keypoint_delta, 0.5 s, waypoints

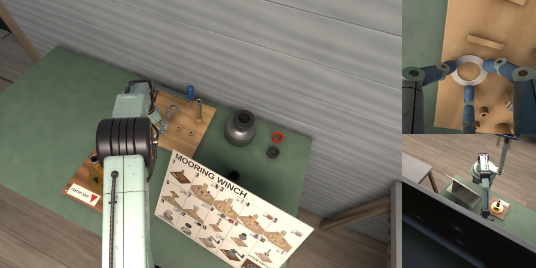R -172 842 517, 0 100 0, 62 0 78, 45, tips 0 -30 145, 28 15 145, -27 15 146. Base. Camera 867, 3 86 51, 100 -4 0

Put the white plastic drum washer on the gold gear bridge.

R501492500508499513488500487t500506498i491495497m509495497 B499500500
